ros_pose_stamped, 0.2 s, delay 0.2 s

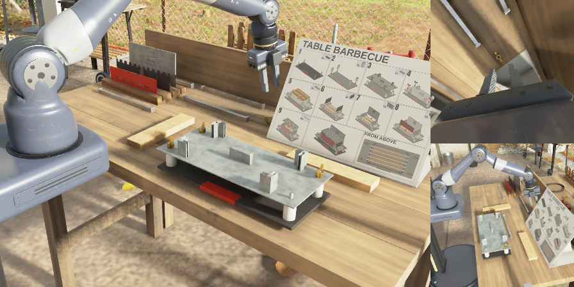R 685 -187 131, 20 -6 -98, 94 -28 21, 30. Base. Camera -414 -871 582, 69 56 -45, 63 -77 2
pose: {position: {x: 0.6852, y: -0.1868, z: 0.1307}, orientation: {x: 0.797, y: 0.595, z: 0.062, w: 0.084}}
gripper: {position: 0.0300}
base: {forward: 0.0000, left: 0.0000, turn_left: 0.000}

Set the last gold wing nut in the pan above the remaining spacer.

pose: {position: {x: 0.6847, y: -0.1879, z: 0.0612}, orientation: {x: 0.797, y: 0.594, z: 0.064, w: 0.085}}
